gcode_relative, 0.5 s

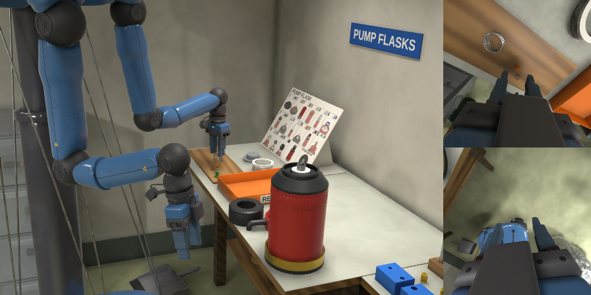R 412 -303 115, 17 -3 -99, -15 -99 0, 60. L 314 509 69, 0 0 -100, 79 -61 0, 37. Base. Camera 679 -1319 735, -18 93 -33, 98 19 2

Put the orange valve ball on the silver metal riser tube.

T2 G91 G1 X0.6 Y-1.1 Z-41.2 A0.0 B0.0 C0.5 S37.0
